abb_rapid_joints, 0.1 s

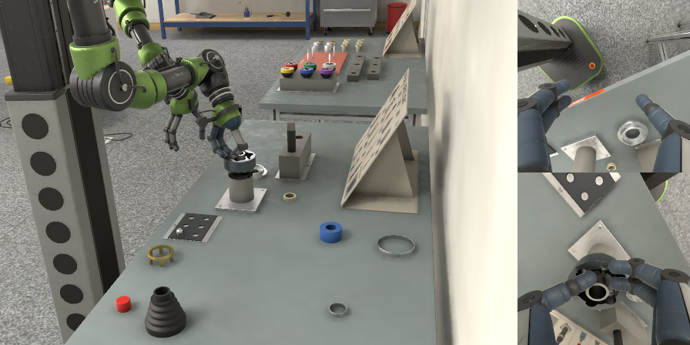R joints -64 -3 91 -39 -100 -76, 290 53 132, 0 0 -100, -72 69 0, 14, tips 0 -17 128, 12 14 130, -12 14 130. L joints -58 -51 114 -39 -79 -60, 135 261 101, 0 0 -100, 65 76 0, 87, tips 0 53 145, 12 -51 147, -12 -51 147. Torso joints 837. Base. Camera 523 -1303 706, -11 91 -41, 99 9 -5
T_ROB_R: MoveAbsJ [-63.7,-2.9,91.4,-38.5,-99.9,-75.7], vmax, fine, tool0;
T_ROB_R: g_MoveTo 13.8;
T_ROB_R: Set_thumb [0.0,-16.9,128.0];
T_ROB_R: Set_index [11.5,14.3,130.4];
T_ROB_R: Set_middle [-11.5,13.8,129.9];
T_ROB_L: MoveAbsJ [-57.6,-51.4,114.1,-38.6,-79.3,-59.8], vmax, fine, tool0;
T_ROB_L: g_MoveTo 87.1;
T_ROB_L: Set_thumb [0.0,52.8,145.1];
T_ROB_L: Set_index [11.5,-51.4,146.7];
T_ROB_L: Set_middle [-11.5,-51.3,146.8];
Set_torso [836.6];
Set_base [0.0,0.0,0.0];

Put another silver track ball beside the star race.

T_ROB_R: g_MoveTo 19.8;
T_ROB_R: Set_thumb [0.0,-18.9,129.0];
T_ROB_R: Set_index [11.5,18.6,130.4];
T_ROB_R: Set_middle [-11.5,18.2,129.9];
T_ROB_L: g_MoveTo 87.4;
T_ROB_L: Set_thumb [0.0,52.7,145.1];
T_ROB_L: Set_index [11.5,-51.8,146.7];
T_ROB_L: Set_middle [-11.5,-52.0,146.8];
Set_base [0.2,0.0,0.0];
